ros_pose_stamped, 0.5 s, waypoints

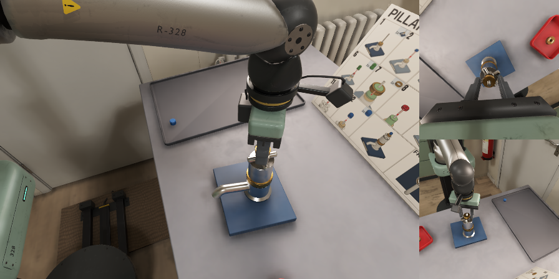R 674 -57 178, 0 0 -100, -53 -85 0, 39. Base. Camera 527 -292 530, 13 63 -76, 95 -31 -9
pose: {position: {x: 0.6740, y: -0.0573, z: 0.1785}, orientation: {x: 0.961, y: -0.278, z: -0.001, w: 0.001}}
gripper: {position: 0.0391}
base: {forward: 0.0000, left: 0.0000, turn_left: 0.000}

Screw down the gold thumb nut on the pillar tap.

pose: {position: {x: 0.6742, y: -0.0574, z: 0.1784}, orientation: {x: 0.958, y: -0.287, z: -0.001, w: 0.001}}
gripper: {position: 0.0001}
base: {forward: 0.0000, left: 0.0004, turn_left: 0.000}
